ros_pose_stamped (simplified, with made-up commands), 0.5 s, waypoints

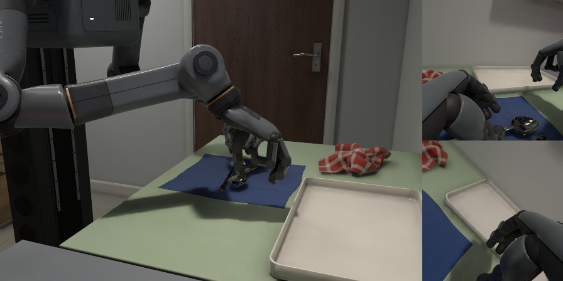R 534 -145 79, 0 -1 -100, 98 19 0, 42, tips 17 17 124, 26 76 125, 6 76 125, -13 41 67. L 438 47 69, 15 -72 -68, -98 -2 -20, 19, tips 17 -29 124, 25 -65 125, 6 -65 124, -13 -40 67. Base. Camera 715 -835 333, -36 90 -26, 93 37 0
right_pose: {position: {x: 0.5338, y: -0.1446, z: 0.0790}, orientation: {x: 0.637, y: 0.771, z: -0.002, w: 0.002}}
right_gripper: {position: 0.0423}
right_thumb: {thumb_x: 0.0169, thumb_y: 0.0173, thumb_z: 0.1239}
right_index: {index_x: 0.0262, index_y: 0.0761, index_z: 0.1252}
right_middle: {middle_x: 0.0056, middle_y: 0.0761, middle_z: 0.1246}
right_ring: {ring_x: -0.0131, ring_y: 0.0406, ring_z: 0.0668}
left_pose: {position: {x: 0.4382, y: 0.0471, z: 0.0687}, orientation: {x: 0.625, y: -0.669, z: 0.344, w: 0.207}}
left_gripper: {position: 0.0194}
left_thumb: {thumb_x: 0.0167, thumb_y: -0.0290, thumb_z: 0.1236}
left_index: {index_x: 0.0251, index_y: -0.0649, index_z: 0.1248}
left_middle: {middle_x: 0.0056, middle_y: -0.0650, middle_z: 0.1243}
left_ring: {ring_x: -0.0131, ring_y: -0.0403, ring_z: 0.0667}
base: {forward: 0.0000, left: 0.0000, turn_left: 0.000}

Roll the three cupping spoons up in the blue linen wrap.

right_pose: {position: {x: 0.5440, y: -0.0870, z: 0.0696}, orientation: {x: 0.651, y: 0.759, z: 0.000, w: 0.003}}
right_gripper: {position: 0.0425}
right_thumb: {thumb_x: 0.0170, thumb_y: 0.0171, thumb_z: 0.1239}
right_index: {index_x: 0.0260, index_y: 0.0763, index_z: 0.1252}
right_middle: {middle_x: 0.0056, middle_y: 0.0761, middle_z: 0.1245}
right_ring: {ring_x: -0.0132, ring_y: 0.0406, ring_z: 0.0669}
left_pose: {position: {x: 0.4843, y: 0.0846, z: 0.0699}, orientation: {x: 0.643, y: -0.727, z: 0.204, w: 0.123}}
left_gripper: {position: 0.0191}
left_thumb: {thumb_x: 0.0169, thumb_y: -0.0297, thumb_z: 0.1238}
left_index: {index_x: 0.0252, index_y: -0.0655, index_z: 0.1244}
left_middle: {middle_x: 0.0056, middle_y: -0.0649, middle_z: 0.1243}
left_ring: {ring_x: -0.0133, ring_y: -0.0403, ring_z: 0.0668}
base: {forward: -0.0001, left: 0.0000, turn_left: 0.000}
